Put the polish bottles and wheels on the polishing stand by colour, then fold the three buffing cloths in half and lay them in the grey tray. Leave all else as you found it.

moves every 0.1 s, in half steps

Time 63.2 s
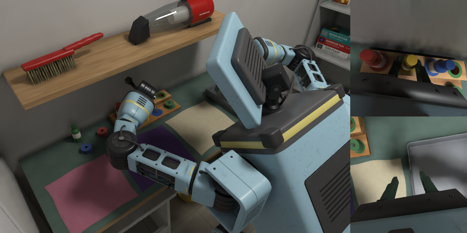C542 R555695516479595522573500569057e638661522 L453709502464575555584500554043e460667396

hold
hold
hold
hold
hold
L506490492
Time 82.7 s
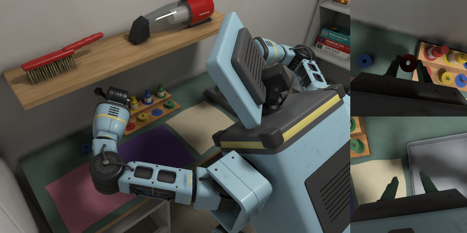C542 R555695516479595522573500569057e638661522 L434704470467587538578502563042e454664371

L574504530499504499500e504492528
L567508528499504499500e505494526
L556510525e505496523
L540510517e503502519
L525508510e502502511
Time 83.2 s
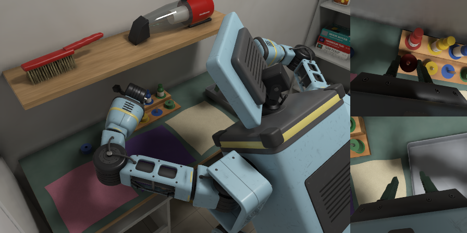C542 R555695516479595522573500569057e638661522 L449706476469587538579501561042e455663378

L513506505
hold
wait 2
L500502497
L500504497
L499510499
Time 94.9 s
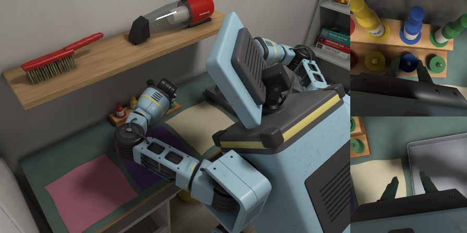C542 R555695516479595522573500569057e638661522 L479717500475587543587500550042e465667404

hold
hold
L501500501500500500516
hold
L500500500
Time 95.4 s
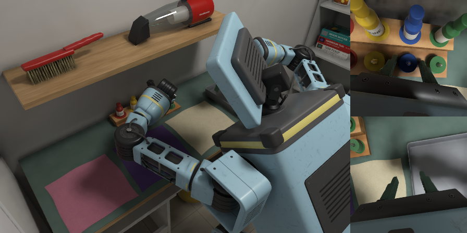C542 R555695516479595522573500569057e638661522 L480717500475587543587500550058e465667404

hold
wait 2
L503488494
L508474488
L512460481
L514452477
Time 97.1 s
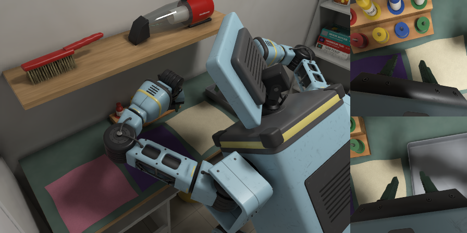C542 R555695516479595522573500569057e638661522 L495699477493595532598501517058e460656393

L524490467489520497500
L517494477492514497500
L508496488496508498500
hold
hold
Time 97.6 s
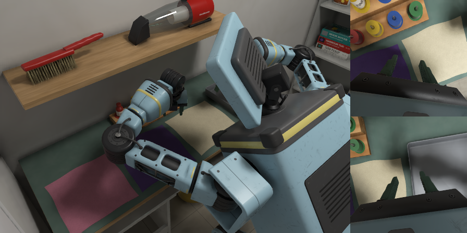C542 R555695516479595522573500569057e638661522 L499697471498597526600500506058e460655391

hold
B499499501
B499497503
B498494505
B497490509
B496486512
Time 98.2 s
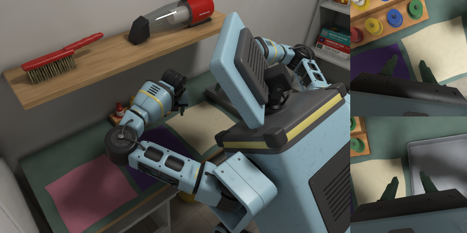C542 R555695516479595522571500570057e638661524 L500697470498597526600500508058e462655390

B495483515
B494480518
B493477521
B492475523
B492472525
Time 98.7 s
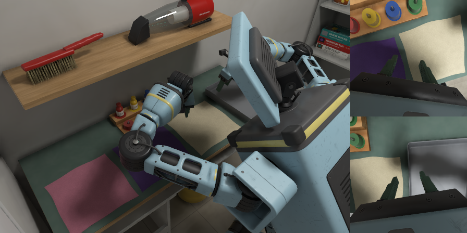C542 R556695517477595520566500575057e639661530 L505697467496597526599500516058e473656385

B491470527
B490468529
B490466530
B490464532
B490463533
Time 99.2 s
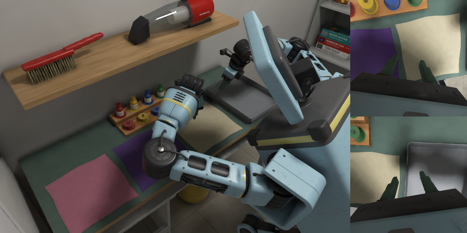C542 R558695519475595517557500582057e639661541 L513697463493597525596500527058e490656378

B489462534
B489461535
B489461535
B489461535
B489461535
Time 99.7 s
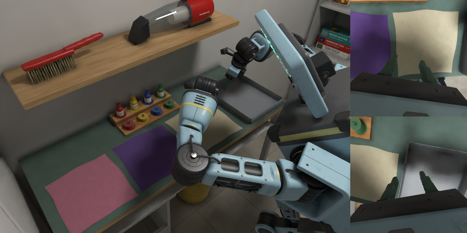C542 R560695521473595514545500589057e637661554 L523697460490597524592500539058e511656372

B489462535
B489463534
B490464532
B490465531
B490467529
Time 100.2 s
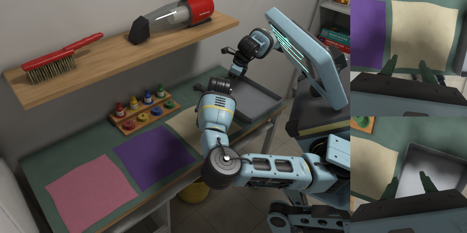C542 R562695523471595510534500594057e634661565 L533697458487597522586500551058e532656369

B491469528
B492472526
B493474524
B493477521
B494479518
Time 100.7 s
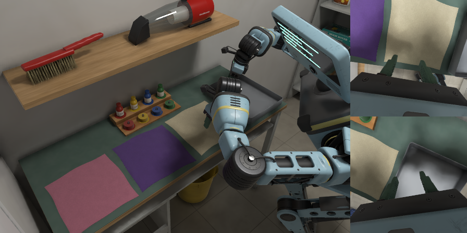C542 R563695525470595508525500597057e630661574 L540697457485597521581500558058e548656369

B494482515
B495486513
B497489510
B498493507
B499496504
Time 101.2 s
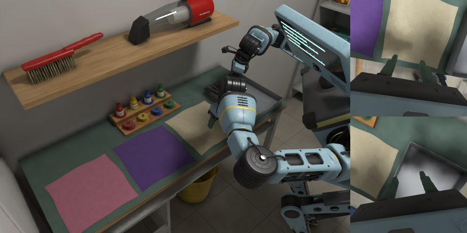C542 R563695526470595506521500598057e629661578 L543697457484597520579500561058e556655369

hold
hold
hold
R489502494500506500500 L501504501
R474504486499514499500 L503506503500500500503
R460508477499522499500 L503512503
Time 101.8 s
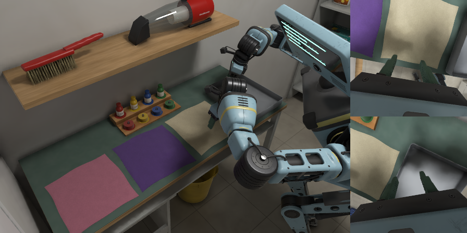C542 R561695524471595508526500597057e626661576 L543698457484597520579500562061e556656369

R450508472499526499503 L504514504
R445508469500528497500 L505516506
R445510469500530497500 L505516506
R445510469499530499500 L505516506
R445510469499530499500 L505514506
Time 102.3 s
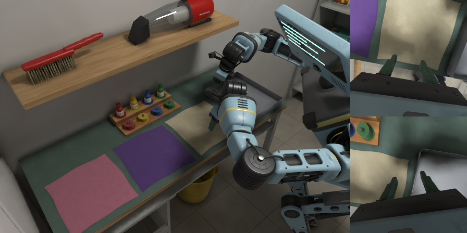C542 R546698516476596514551500586060e611660563 L545702459484597520579500562061e555658370

R445510469499530499500 L504514504
R445514467499530499503 L504514504
R444520459499526499500 L505514506
R441526454500520500500 L507516505
R440528449500518503500 L507516505
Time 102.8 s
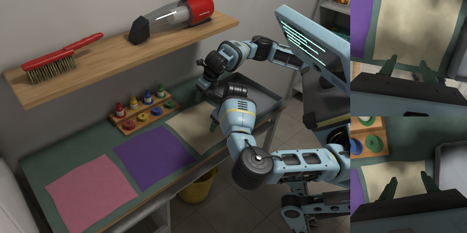C542 R530702506483597519571499571063e598661544 L546706460484597520579500562061e555660372

R443530449500516503500 L505514506
R452524460500514500500 L504510504
R464518470500510500500 L503508503
R482510484
hold
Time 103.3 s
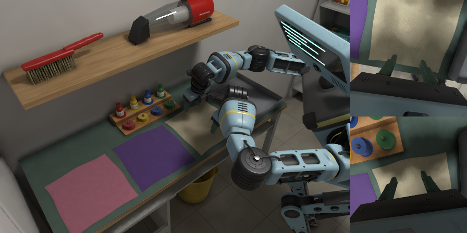C542 R519708497485597521578499562063e592663527 L547709461484597521579500561061e555661372

L500500500
hold
hold
hold
R499506501 L499508501
R498516504 L498518504
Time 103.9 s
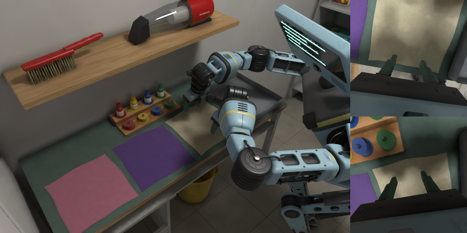C542 R519709497484597520578500562063e592663527 L547709461484597521579500561061e555661372

R495528507 L497528506
R495534510 L497532506499502501500
R497534508 L497534506
R498530507 L496532504
R498524504 L499526501
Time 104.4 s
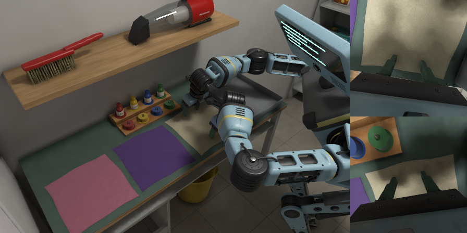C542 R519717499484597521578499562063e592668528 L546718462484597520579501561061e554666374

R499516501 L500516500
R500512500 L500510500
R500508500 L500508500
R500504500500500500497
hold
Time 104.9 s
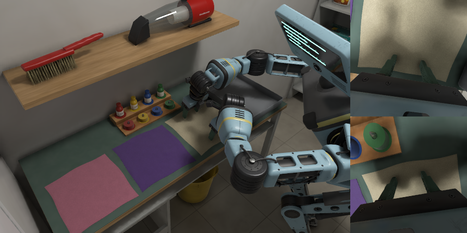C542 R518719499484597521578499562062e592669528 L546720462484596521579501561061e554667374

hold
hold
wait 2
R499506499500500500490 L500506500500500500490
R499506499500500500490 L500506500500500500490
R499504499499500501495
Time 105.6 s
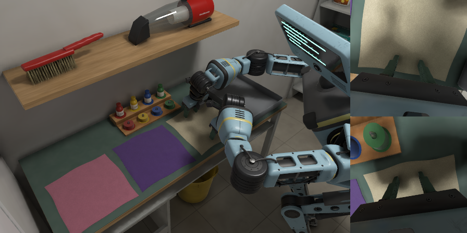C542 R518719499484596521578499562051e592669528 L546720463484596521580500561052e554667374

hold
R500506500500500500493 L499506499497500500492
hold
hold
hold
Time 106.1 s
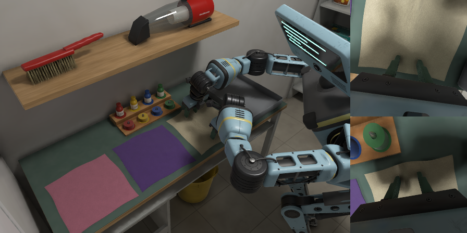C542 R519719499484596521578499562045e592669528 L546720463484597520580501560044e554667374

R499506499500500500490 L497506497500500500492
R499506499500500500490
hold
hold
R499506499497500500493 L499506499497498500490
L499506499497498500490
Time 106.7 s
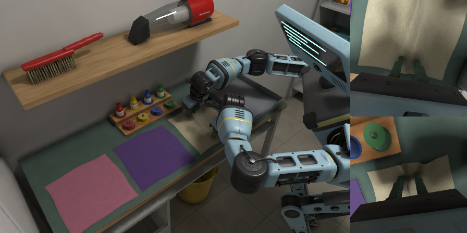C542 R519719499484596521578500562029e592669528 L547720463484597521579500561027e554667374

R499506501500500500500 L496506498500500500500
hold
R499506501500500500490 L497506497499500501493
R499506501500500500490
hold
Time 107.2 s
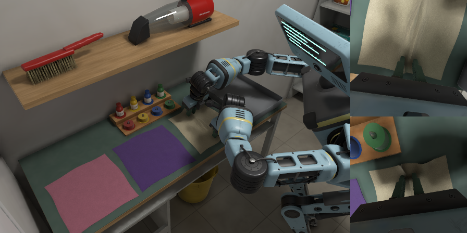C542 R519719499484596521578500562020e592669528 L547720463484596521580500561021e554667374

hold
R499506499500500500492 L497506497499500499490
L497506497499500499490
L497506497
hold
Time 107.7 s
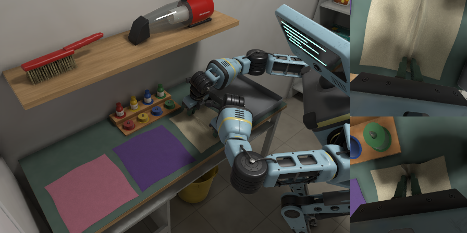C542 R519719499484596521578500562012e592669528 L546720463484596521580500560012e554667374

R497506500500500500494 L497506497499500501494
R497506500500500500494 L497506497499500501494
R499504501500500500495
hold
hold
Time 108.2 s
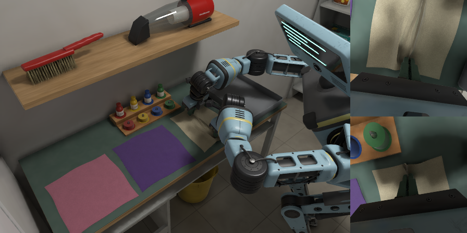C542 R519719499484596521578500562003e592669528 L546720463483596521580501560004e554667374

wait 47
R499498501 L499500499
R499490501 L499490499
R499478501 L500478500e500482500
R500468500 L501468499e501476501
R500462500 L501462499
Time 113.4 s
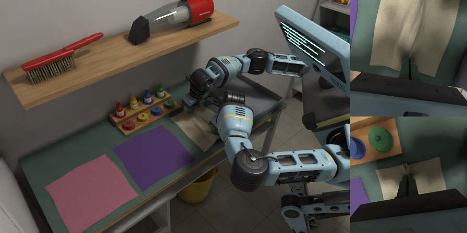C542 R518715499484596521578500562003e592667528 L546716462483597520580501560003e554664374

R501458499 L501458499
R501454499 L501454499
R501446499 L501448499
R501444499 L503444497
R501444499 L503444497
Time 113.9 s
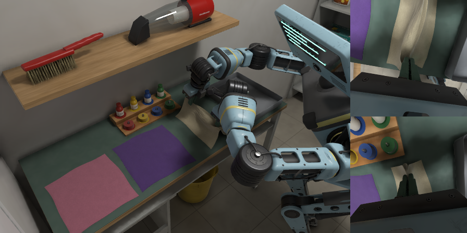C542 R519702499484596521578500562003e593659527 L546703462483596520580501561003e555658374

R503444497 L504442496
R503442494 L505442493
R506442492 L506440492e507464499
R506444492 L507442490
R506452495 L507452493
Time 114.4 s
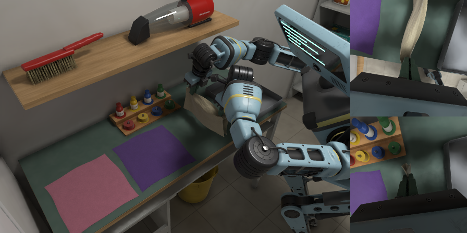C542 R520686497484597521578500562003e593651523 L548687460483596520579501561003e556649374

R504466496 L506468495
R501484499 L503484497
hold
hold
hold
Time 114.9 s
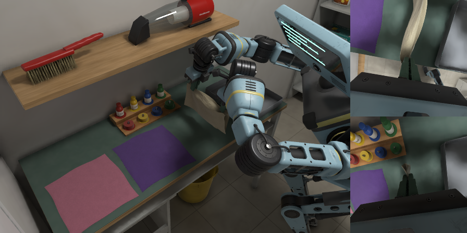C542 R521681496484597520578500562003e594648522 L548682460483596520579501561003e557647373

hold
L500500500
hold
hold
hold
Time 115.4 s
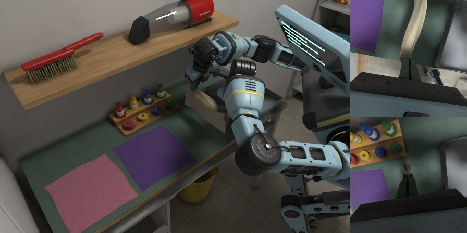C542 R521681496484597521578500562003e594648522 L548682460483597520579501561003e557647374

hold
hold
hold
hold
hold
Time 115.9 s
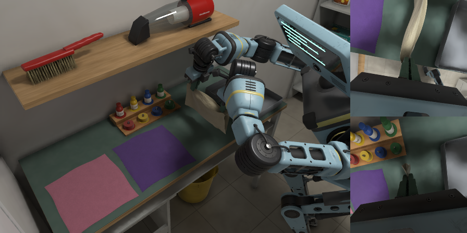C542 R521681496484597521578500562003e594649522 L548682460483597520579501561003e557647374

hold
hold
hold
hold
hold
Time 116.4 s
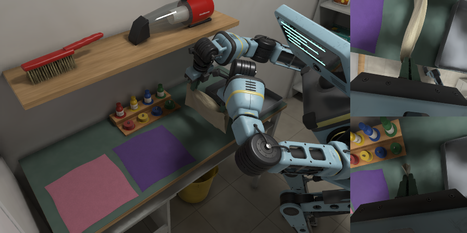C542 R521681496484597521578500562003e594649522 L548682460483597520579501561003e557647374

hold
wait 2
B499498500
B496494500
B491488500
B487482500
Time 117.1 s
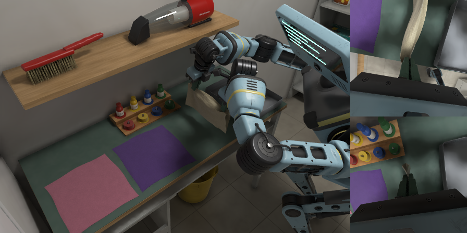C542 R523682498484597521578499562003e596649524 L550682461483597520579501561003e559647375

B483476500
L501500501499500499500 B480472499
B478468499
B476466499
B476465500
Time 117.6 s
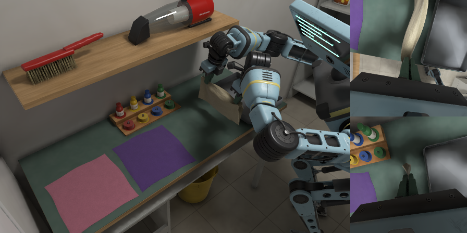C542 R538681510484597521578500562003e611648536 L566682474484597520580501560003e574647388

B476466500
B477468499
B479471499
B482474499
L499500499 B485479500
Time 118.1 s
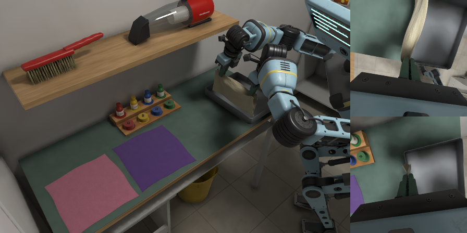C542 R555681523484597521578500562003e628649549 L583682487484597520580501560003e591647401

B489484500
B493491500
hold
hold
hold
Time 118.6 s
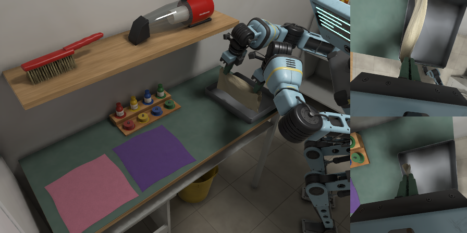C542 R560681527484597521578500562003e633649552 L587682490484597520580501560003e595647404

hold
hold
hold
hold
R500500500 L500500500
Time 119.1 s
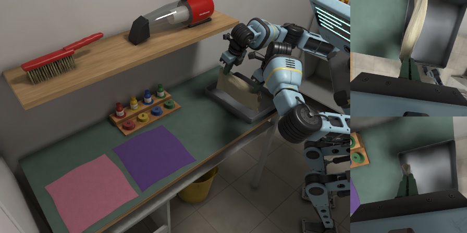C542 R559681527484597521578500562003e633649552 L587682490484597520580501560003e595647404

hold
hold
hold
hold
hold
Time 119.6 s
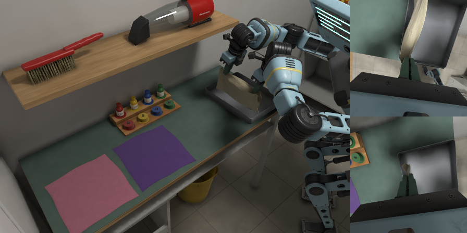C542 R560681527484597521578500562003e633648552 L587682490484597520580501560003e595647404

hold
hold
hold
hold
hold
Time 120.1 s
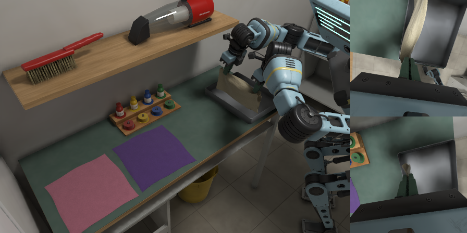C542 R560681527484597521578500562003e633648552 L587682490484597520580501560003e595647404

hold
hold
hold
hold
R496504504 L497504506
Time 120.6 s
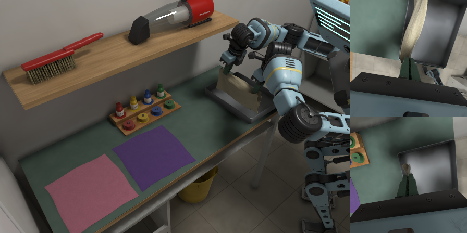C542 R560681527484597521578500562003e633649552 L587682490484597520580501560003e595647404

R491510511 L494510511
R487516518 L489516518
R484518521 L488520522500498500500
R488524519 L492524521
R494528514500498503500 L498528515500500503500
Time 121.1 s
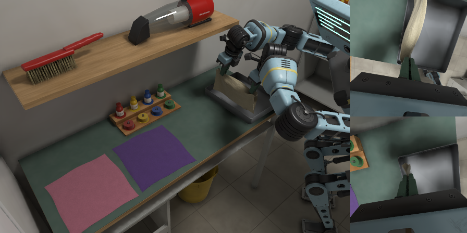C542 R557686531484597521578500562003e632651553 L585687495484597520579501561003e594649408

R498530513498498504500 L500530511498500504500
R501530513497500503500 L501530510497500503500
R504530510496500504500 L504530510497500503500
R508526512496500504500 L507528513496500504500
R512520513494500505500 L512522513495500507500
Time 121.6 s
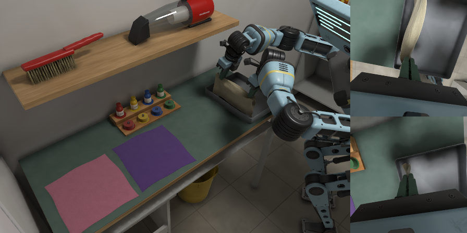C542 R557694534480596518578504563003e633656561 L585695498481597517579505561003e593652412

R516518515495500507500 L516518515494500508500
R519516515494500508500 L519516515494500508500
R519518515493500507500 L519516515494500505500
R519518515493500507500 L519518515495500507500
R518518513493500507500 L518520513494500508500
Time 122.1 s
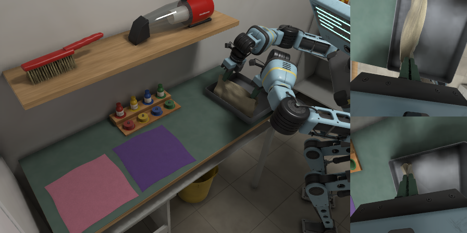C542 R562699538474596513577513562003e638660575 L590700502474596513579514560003e593652419

R519520515494500508500 L519520515494500508500
R519522518494500508500 L521520516494500508500
R521522516493500507500 L521522516493500507500
R519522515493500507500 L521522516493500507500
R519520515494500508500 L519522515494500508500
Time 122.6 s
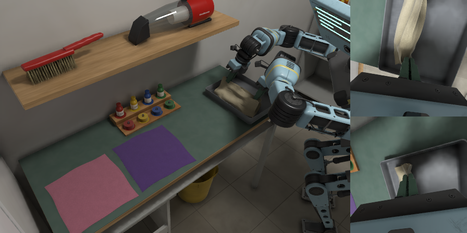C542 R567704542467594507576522561003e644666586 L596705506467594507577523559003e594652428

R519520515494500508500 L519520515494500508500
R518520516493500507500 L519520515494500508500
R518520516493500507500 L519520515494500508500
R518520513493500510500 L518518513494500508500
R518518513493500510500 L516518512493498510500
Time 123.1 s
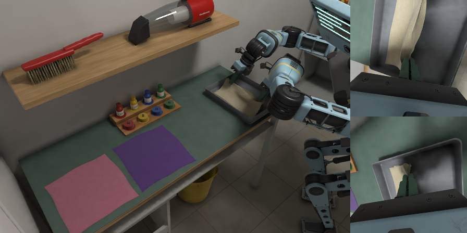C542 R573710546459591501574532559003e652671595 L601711510459591502575533557003e595653437

R516518515493500507500 L516518515491500508500
R515516513493500507500 L516518515493500507500
R514514509495500507500 L514514509495500507500
R510510507497500506500 L510510507497500506500
R506506503 L506506503e505496512
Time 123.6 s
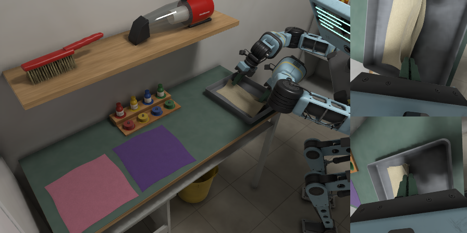C542 R576714549454588497572540557003e659675601 L605715513453588497572541555003e598653446

R501502501499500501500 Le503492503
hold
hold
R500500500500500500521 L500498500500500500522
hold
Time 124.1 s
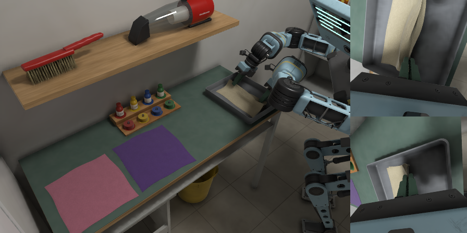C542 R577714549453588496571540557006e659675602 L605715513453588496572541555011e598652447

L500500500
hold
hold
R501498501 L503498503
R504494504 L505494506
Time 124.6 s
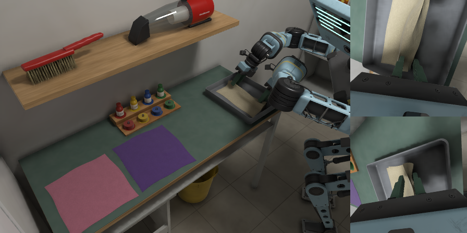C542 R577714550453588496571540557024e659675602 L605715514453588496572541555025e598652447

R508490509 L510490507
R511488509 L511488509
R514484509503500497500 L511484509502500496500
R512478510503500494500 L511478509503500494500
R511474509505500493500 L511474509506500495500
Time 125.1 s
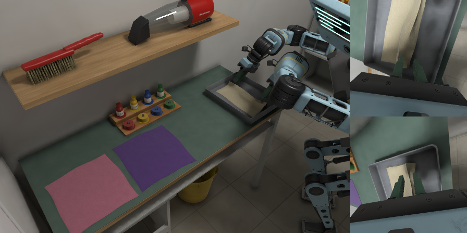C542 R580709552455589498572538558024e661673604 L608710516455589498573538556025e599651448

R510474507506500492500 L512474508506500492500
R506474500510500488500 L506472500510500488500
R502472493516500482538 L502472493515500484538
R499472487516500479500 L499472487516500479500
R499472487516500479500 L498472486516500479500
